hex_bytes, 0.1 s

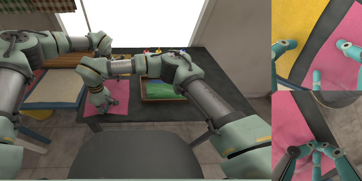R -156 483 274, -1 100 -9, -86 -5 -50, 6, tips 0 -7 149, 1 5 148, -19 11 147. L -154 485 516, -1 100 10, 87 6 -49, 85, tips 0 51 147, 44 -25 147, -44 -25 146. Base. Head 0 50. Camera 511, 0 77 64, 100 0 0

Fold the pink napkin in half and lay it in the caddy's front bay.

800800800800800800FFF8008327EC7CE7E37DC8407DA7E77F97E5821800800800659800800800800800800800800800800800800800800
